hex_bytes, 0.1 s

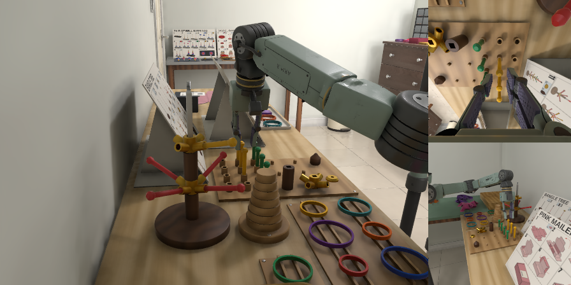R 76 281 809, -2 97 26, -100 0 -9, 28. Base. Camera 399, 0 34 94, 100 0 0

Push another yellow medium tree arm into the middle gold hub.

7FF80E859800800800C34800800800
